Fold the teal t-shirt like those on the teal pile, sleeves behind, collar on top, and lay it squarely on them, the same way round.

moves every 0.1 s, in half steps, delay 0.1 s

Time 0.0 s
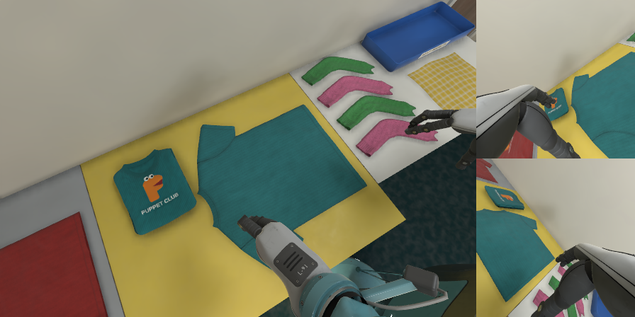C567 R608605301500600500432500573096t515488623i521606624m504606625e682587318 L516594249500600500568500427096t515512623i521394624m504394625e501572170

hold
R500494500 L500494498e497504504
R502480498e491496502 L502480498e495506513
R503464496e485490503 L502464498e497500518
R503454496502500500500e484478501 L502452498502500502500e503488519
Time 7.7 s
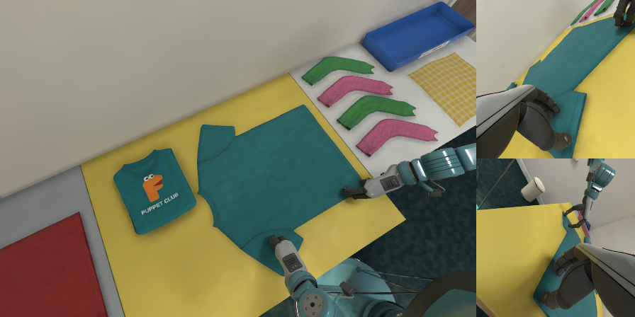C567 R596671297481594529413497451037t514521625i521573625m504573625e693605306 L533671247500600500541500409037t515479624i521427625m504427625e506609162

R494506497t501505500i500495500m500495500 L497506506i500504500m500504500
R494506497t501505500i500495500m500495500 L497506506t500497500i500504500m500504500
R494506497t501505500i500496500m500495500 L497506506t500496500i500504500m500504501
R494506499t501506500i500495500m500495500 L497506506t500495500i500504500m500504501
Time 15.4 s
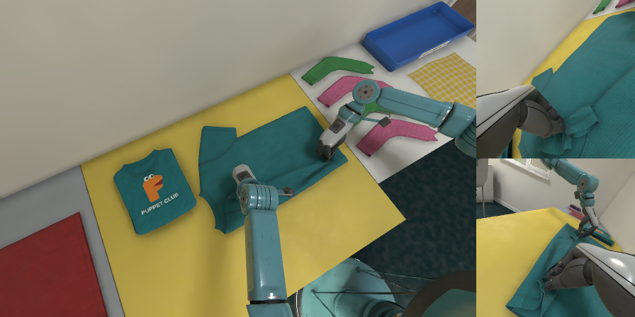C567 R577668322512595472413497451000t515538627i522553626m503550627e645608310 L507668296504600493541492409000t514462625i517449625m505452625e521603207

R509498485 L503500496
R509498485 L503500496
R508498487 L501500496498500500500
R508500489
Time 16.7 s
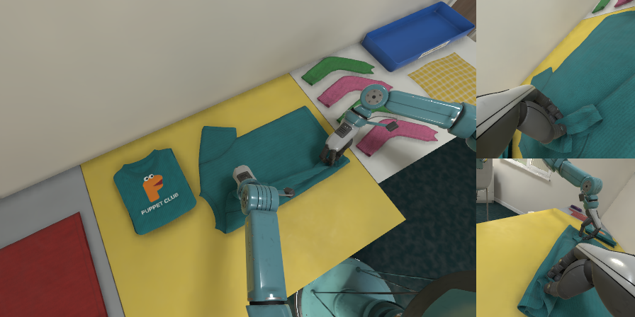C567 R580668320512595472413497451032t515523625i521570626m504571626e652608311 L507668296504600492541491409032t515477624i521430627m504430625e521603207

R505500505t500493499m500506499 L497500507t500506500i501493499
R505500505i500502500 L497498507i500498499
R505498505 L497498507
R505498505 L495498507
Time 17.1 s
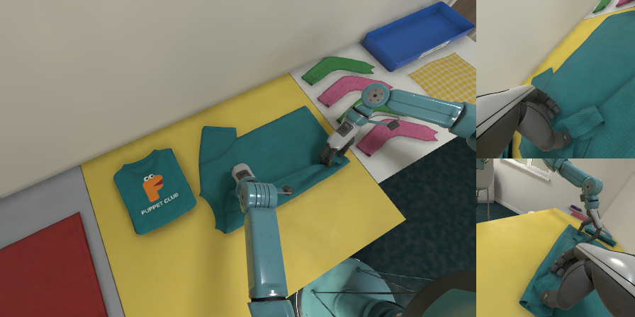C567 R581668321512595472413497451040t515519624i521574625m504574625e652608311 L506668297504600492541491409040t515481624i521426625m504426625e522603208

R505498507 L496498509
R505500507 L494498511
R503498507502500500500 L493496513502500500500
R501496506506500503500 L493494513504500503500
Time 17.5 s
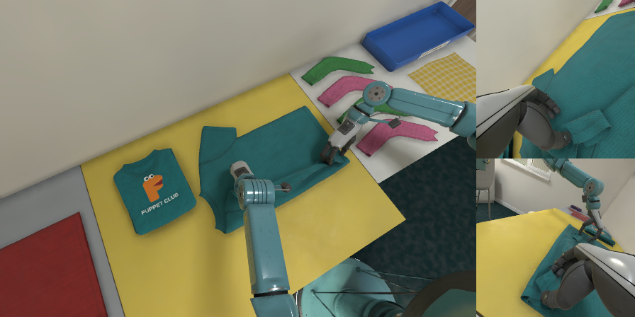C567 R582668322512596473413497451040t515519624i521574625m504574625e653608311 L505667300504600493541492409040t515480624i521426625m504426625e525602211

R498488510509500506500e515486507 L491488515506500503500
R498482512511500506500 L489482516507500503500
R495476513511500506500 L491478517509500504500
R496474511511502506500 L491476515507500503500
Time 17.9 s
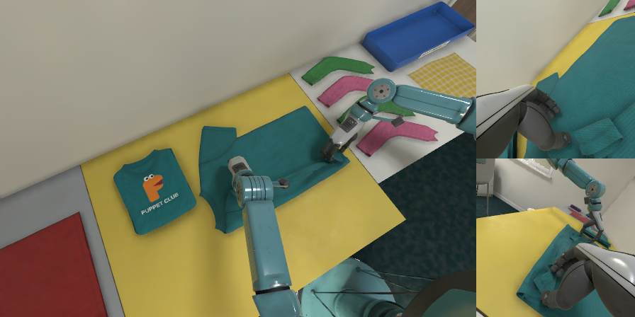C567 R582664325508598480413497451040t515519624i521574625m504574625e656605312 L503664303501600498541497409040t515480624i521426625m504426625e526601212

R494472511511502506500 L494474511507500503500
R496472509511500506500 L497474506507500503500
R495472507511500506500 L497474504507500503500
R497470507511500506500 L497470504506500503500
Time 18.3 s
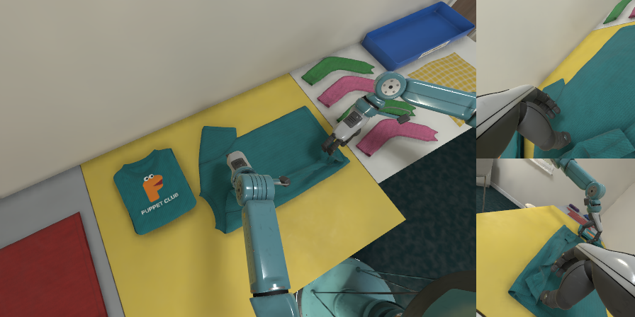C567 R580658327503599488413497451040t515519624i521574625m504574625e659603314 L502659305499600503541503409040t515480624i521426625m504426625e523600210

R497470507511500506500 L500468502506500501500
R497470506511500506500 L498470500506500501500
R497474504509500506500 L498474500504500503500e485484491
R497476504507500505500 L500476500504500503500
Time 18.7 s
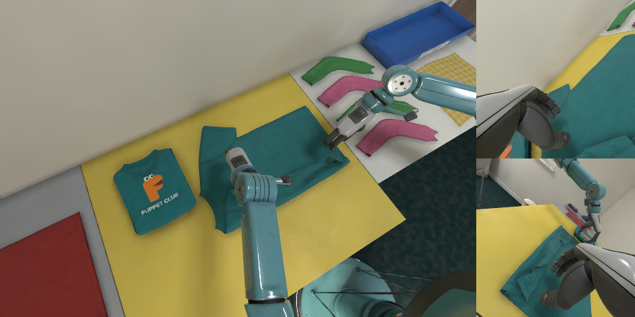C567 R579652329498600496413497451040t515519624i521574625m504574625e663600315 L501652305497600507541508409040t515480624i521426625m504426625e520597208

R499480504506500503500 L502480502
R500484502504500503500 L500486500502500500500
L500492500
hold
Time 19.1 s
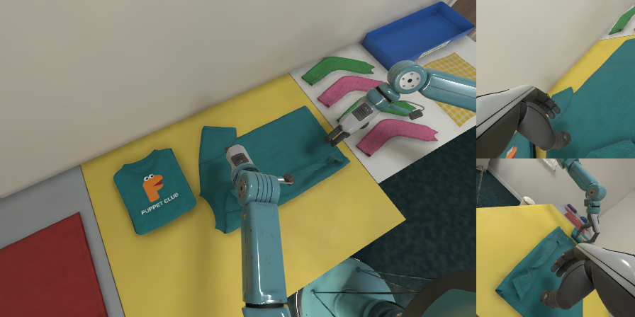C567 R579649329497600498413496451040t515519624i521574625m504574625e664599315 L501649305496600508541509409040t515480624i521426625m504426625e519596207

R500500500
L500500500
hold
L500500498
R500500498 L501500494 B502500499
R501500496 L501500492 B503501498
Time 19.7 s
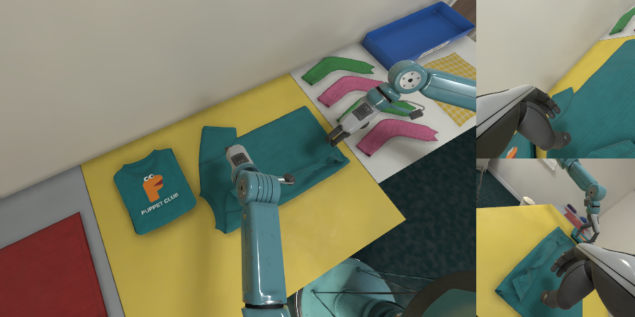C567 R579649329497600498413496451040t515519624i521574625m504574625e664599315 L502649305496600508541509409040t515480624i521426625m504426625e518596207

R501500494 L502502490500498500500 B504501497
R502500490500498500500 L503502486 B505502496
R502500488 L503500484500498500500 B506502495
R502500488500498500500 L503500482 B507502495
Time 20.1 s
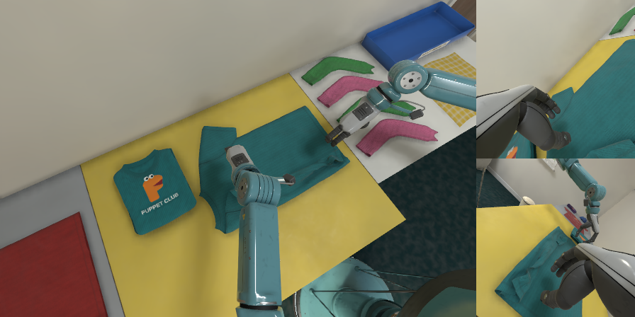C567 R579649329497600499413496451040t515519624i521574625m504574625e665599316 L502649305496600508541509409040t515480624i521426625m504426625e514596206

R505500487500498500500 L506500481500498500500 B508502495
R503500484500496500500 L506500479500496500500 B509502494
R503500482 L507500475 B510503493
R503502482500496500500 L507500473500498500500 B511503492
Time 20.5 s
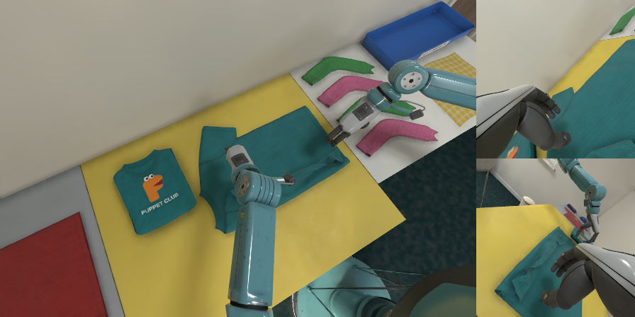C567 R579649329497600499413496451040t515519624i521574625m504574625e666599317 L502649305496600509541509409040t515480624i521426625m504426625e508597206

R504502480500496500500 L506500471500496500500 B512503491
R506500479500496500500 L508500469 B513503491
R506500479500496500500e510492500 L510500467498496498500 B514504491
R504500476500496500500 L509500465498496498500 B514504490
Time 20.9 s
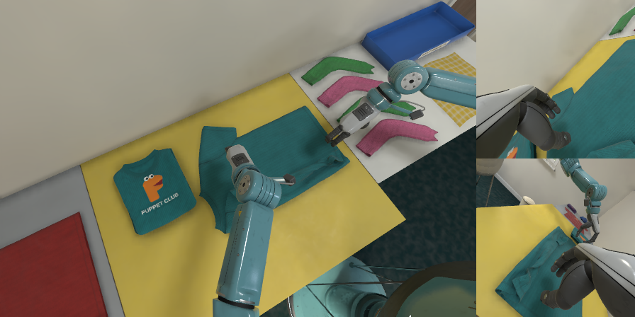C567 R579649329497600499413497451040t515519624i521574625m504574625e666599319 L501649305496600508541509409040t515480624i521426625m504426625e500597207

R504498476500496500500 L509502465500496500500 B514504489
R507500475500496500500 L511502463500496500500e483498472 B515504489
R507500475500496500500 L511500463500494500500 B515504490
R505502474498494500500 L507500463 B516504489
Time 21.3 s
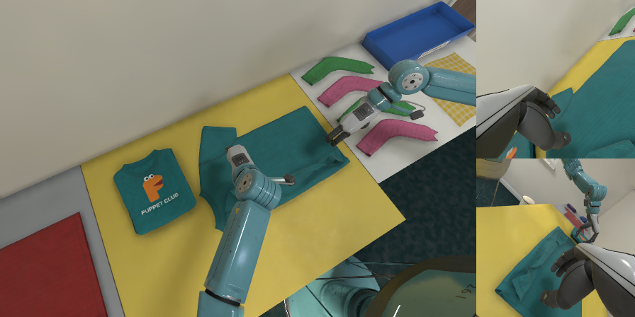C567 R579649329497600499413497451040t515519624i521574625m504574625e667599321 L501649305496600509541510409040t515480624i521426625m504426625e491597209

R507500475 L510500459498496500500 B516504489
R507500473500496500500 L512500459498496500500 B516505489
R507500473500494500500 L511500461500494500500 B516505489
R505500472500494500500 L509500461500494500500 B516504488
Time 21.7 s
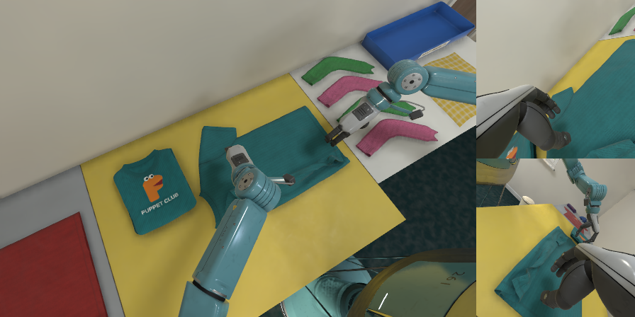C567 R579649329497600499413497451040t515519624i521574625m504574625e668599323 L501649305496600509541510409040t515480624i521426625m504426625e483598212

R507500475500496500500 L511502461 B516504488
R509500475500496500500 L511500461498496500500 B516504489
R507500473500496500500 L509500461500494500500 B515504489
R505500474500494500500 L509500461 B515504489
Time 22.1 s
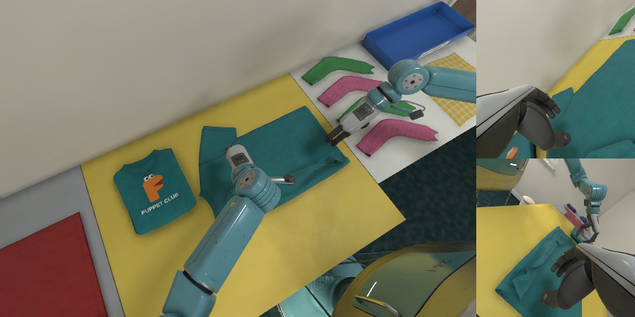C567 R579649329497600499413497451040t515519624i521574625m504574625e669599325 L502649305496600509541510409040t515480624i521426625m504426625e476599215

R505500474 L511500463500496500500e492496478 B515504490
R504500476498496500500 L511500465498496500500 B515504490
R506500477498496500500 L508500467498496500500 B514504490
R506500477500496500500 L508502467500496500500 B513504491
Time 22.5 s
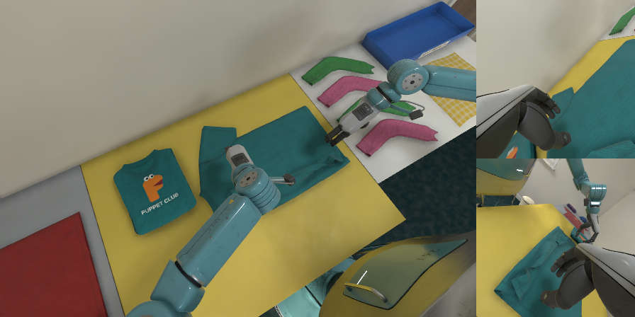C567 R579649329497600499413496451040t515519624i521574625m504574625e669599326 L502649305496600508541509409040t515480624i521426625m504426625e470599220

R506500479500496500500 L508500469500496500500 B512503491
R504500480500496500500 L507500471 B511503492
R505500483500496500500 L507500475500496500500 B511503492
R503500484 L506500477 B510503493
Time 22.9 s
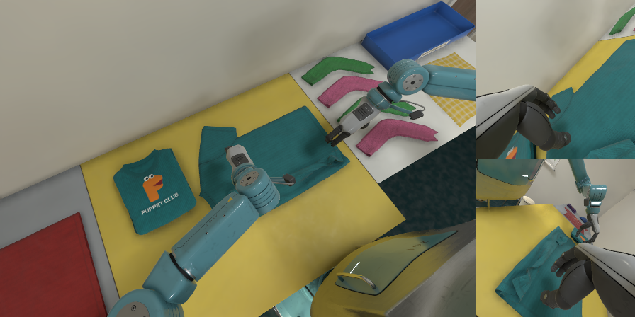C567 R579649329497600499413497451040t515519624i521574625m504574625e669599328 L501649305496600509541510409040t515480624i521426625m504426625e465600223

R503500486500498500500 L506500479 B509503494
R505500487 L506500481498498500500 B508502495
R504500489500498500500 L505500483 B507502495
R502500490 L505500487500498500500 B506501495
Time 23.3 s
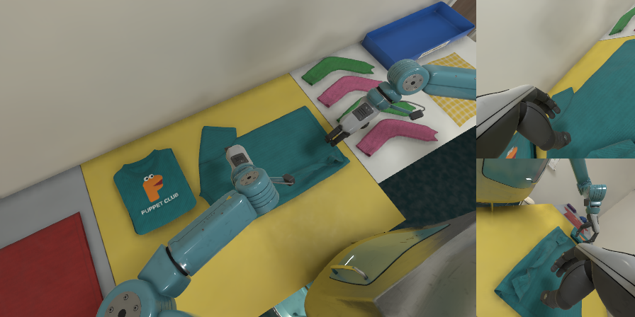C567 R579649329497600499413497451040t515519624i521574625m504574625e670599328 L501649306496600508541509409040t515480624i521426625m504426625e462600226

R500500490498498500500 L502500488500498500500 B505501496
R501500494 L502500490 B503501498
R501500496500498500500 L501500492 B502501499
hold
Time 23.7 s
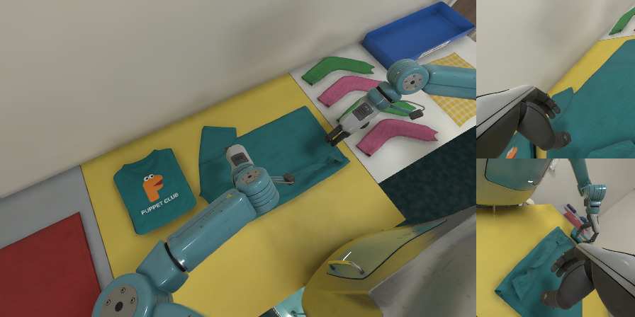C567 R579649329497600499413496451040t515519624i521574625m504574625e670599329 L501649305496600508541509409040t515480624i521426625m504426625e461600227

hold
hold
R501500496 L503500494500504500500t500503500i500498500m500497500
R502502490 L506500489500508500500
R505502487 L509500483498514500500t500502500i500498500
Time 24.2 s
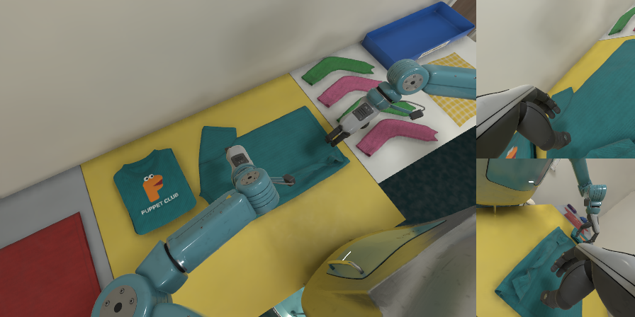C567 R579649329497600499413496451040t515519624i521574625m504574625e670599329 L502649304497600508539509408042t515482624i521425625m504424625e460600226

R505502485 L510500481498516500500
R505504483500500498500 L512502478498520500500
R506506481 L513504476498522500500
R508508479 L515504472498526500500
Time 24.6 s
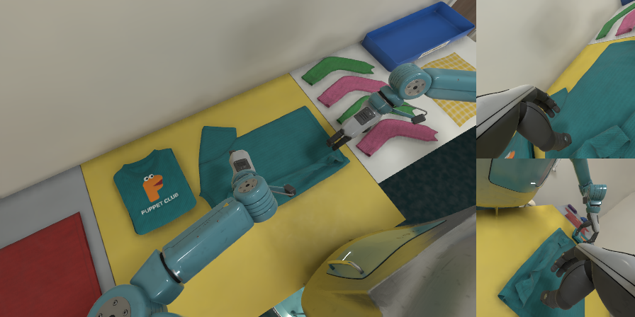C567 R580650325497600499413497451040t515519624i521574625m504574625e671599328 L505649299498600507525507403044t515483624i521423625m504423625e459599221

R508508477 L517504473498526502500
R506510477500500498500 L518506471498528502500
R506512477 L518508471496530499500
R506514479 L516510470496532499500
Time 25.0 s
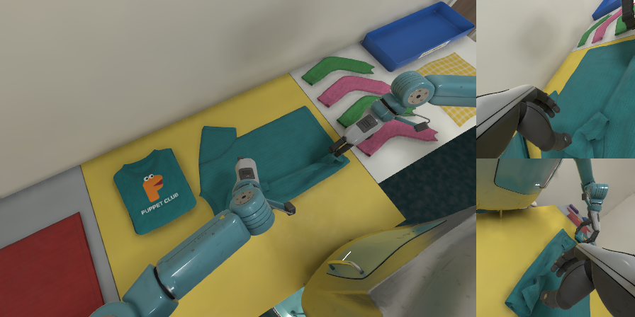C567 R582652320498600499413498451040t515519624i521574625m504574625e673599327 L508651293498600506505506400045t515483624i521423625m504423625e457597215

R506516479 L515512472496534499500
R506518479500500498500 L517514473496534499500
R504518478 L517514475496534499500
R503518482 L517514477498534500500e496484487
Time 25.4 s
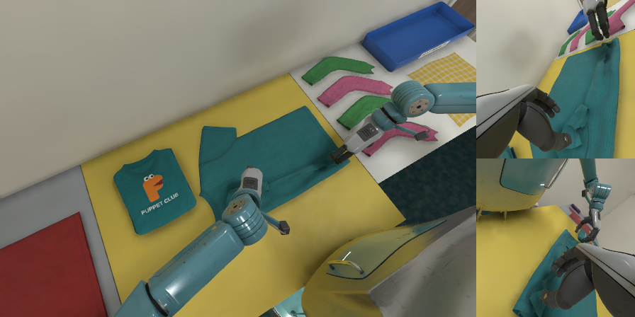C567 R583655316499600500413499451040t515519624i521574625m504574625e674601326 L512653288500600503483503402045t515483624i521423625m504423625e456596210

R503520484500500498500 L514516478498534500500
R503522484 L512518480496534501500
R503522484 L512520482496534501500
R503526486 L513520486496532499500
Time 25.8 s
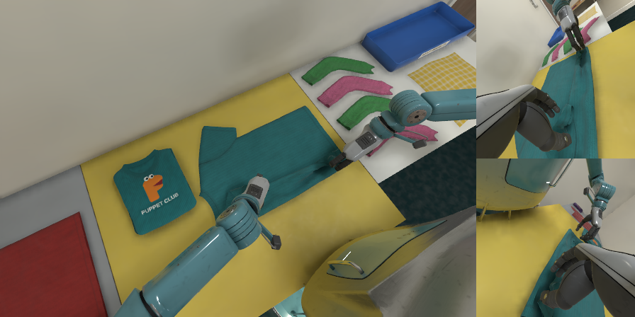C567 R584660312500600500413500451040t515519624i521574625m504574625e674602325 L514657283500600501459501409045t515483624i521423625m504423625e456593209

R502528488 L512520488498530500500
R501526492 L512526488498528500500
R501524492 L510530490500526500500
R499522496 L510530492500522500500
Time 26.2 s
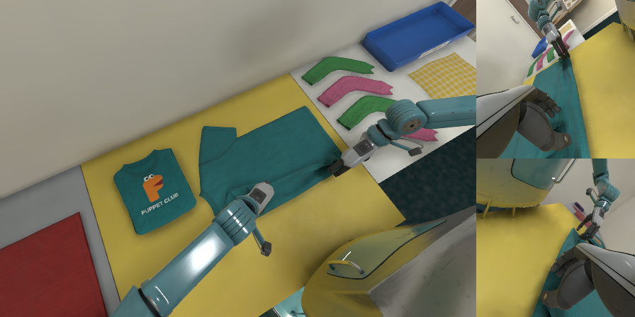C567 R584666310500600500413500451040t515519624i521574625m504574625e674605324 L517662280500600500438500422045t515483624i521423625m504423625e456593210

R498518500 L509528496500520500500
R497514506 L506526501500516500500
R496512509 L501524506500512500500
R494508509 L495518513
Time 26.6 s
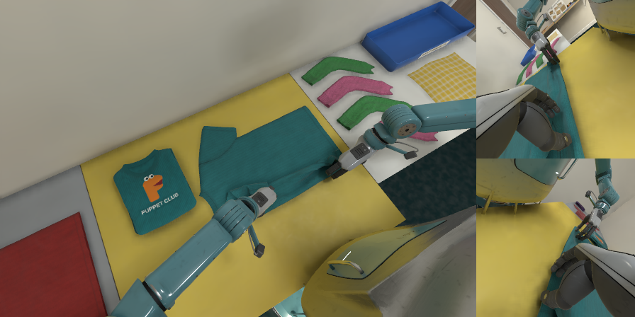C567 R584669310500600500413500451040t515519624i521574625m504574625e673606324 L519667280500600500430500429045t515483624i521423625m504423625e456595213

R494506509 L491514517
L493508513
hold
hold
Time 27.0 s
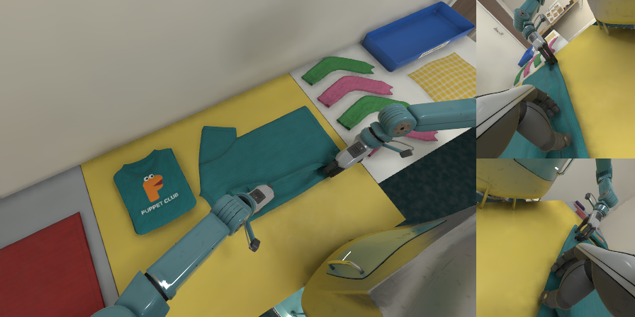C567 R583670312500600500413500451040t515519624i521574625m504574625e672607324 L517670283500600500428500430045t515483624i521423625m504423625e457596215

hold
R499500504 L497500504
R497500506 L497500507
R495500507 L496500511
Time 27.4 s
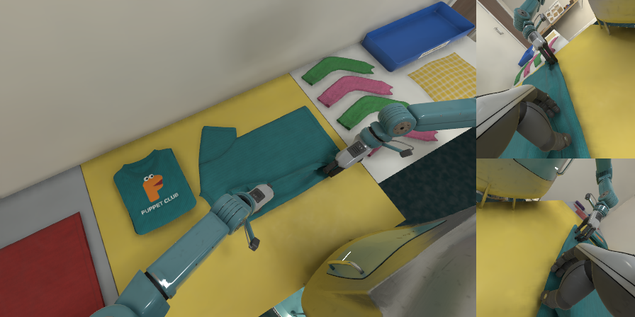C567 R583670312500600500413500451040t515519624i521574625m504574625e672607324 L517670284500600500428500430045t515483624i521423625m504423625e457595216

R494500509 L495500513
R495500513 L493500517
R493500515 L492498519
R491500515 L490498521
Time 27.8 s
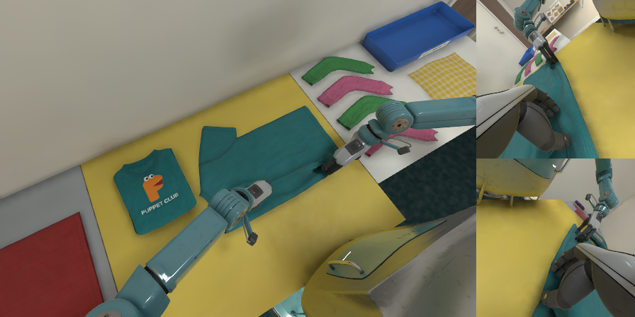C567 R581670315500600500413500451040t515519624i521574625m504574625e671607325 L516670288500600500429500430045t515483624i521423625m504423625e457595218

R491500517 L490500522
R491500517 L489500524
R490500519 L489500526e502492521
R490500521 L487500526
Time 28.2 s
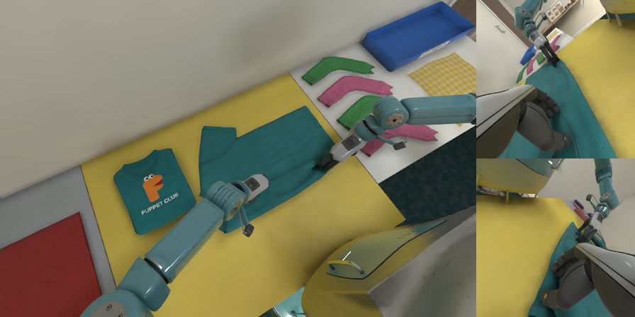C567 R579670318500600499413500451040t515519624i521574625m504574625e668608326 L514670292500600500428500430045t515483624i521423625m504423625e458595222

R490500522 L487500528
R488500520 L486500530
R488500522e486496510 L486500532
R487500524 L486500532
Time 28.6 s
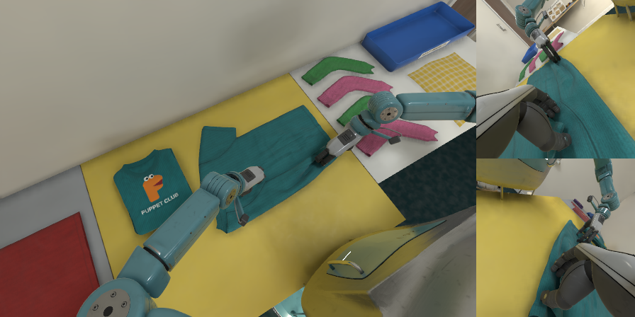C567 R577670323500600500413500451040t515519624i521574625m504574625e666608327 L510670299500600500428500430045t515483624i521423625m504423625e459594226

R488500522 L484500532
R488500522 L482500533
R489500524 L481502535
R487502524 L483502536
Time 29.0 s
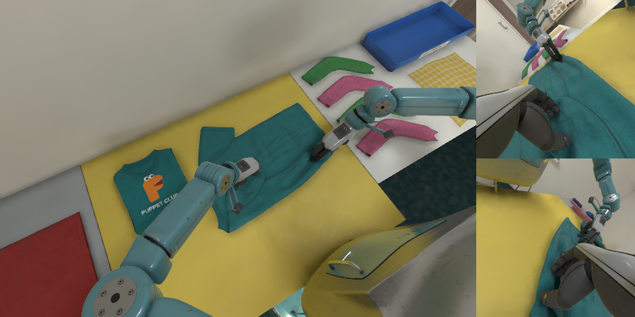C567 R574670328500600499413500451040t515519624i521574625m504574625e662608329 L507670305500600500429500430045t515483624i521423625m504423625e460595230

R487502524 L483500536
R487500524 L481500535
R487500524 L482500533
R490502522 L484502532
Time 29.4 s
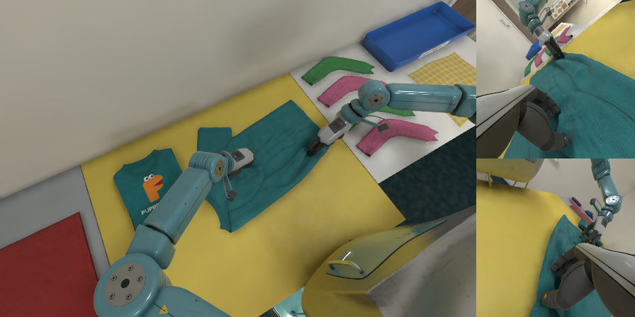C567 R571670333500600500413500451040t515519624i521574625m504574625e659609330 L503670314500600500428500430045t515483624i521423625m504423625e462597235

R490502522 L484500530
R488498522 L485498528500496500500e508496520
R490496522 L485496526500490500500
R492490523 L485490524500486502500
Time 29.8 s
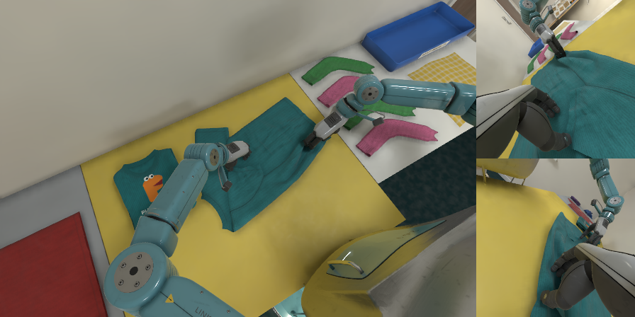C567 R569669338500600499413500451040t515519624i521574625m504574625e655609331 L500669319500600500432500427045t515483624i521423625m504423625e464597239

R492484521 L486484520500484502500
R494476521 L486476518500484500500
R494474521 L489474516500486500500
R494472519 L489474514500486500500
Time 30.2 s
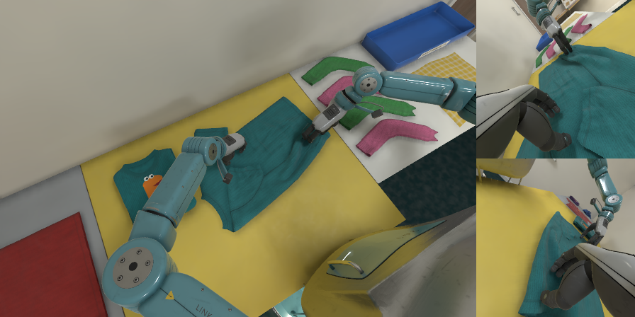C567 R568664343500600500413500451040t515519624i521574625m504574625e653607332 L497665323500600500440500420045t515483624i521423625m504423625e464594240

R495474515 L490474512500486500500
R497476516 L490476510502488500500
R497480514 L492480509500490500500
R498484510 L494482509500492500500
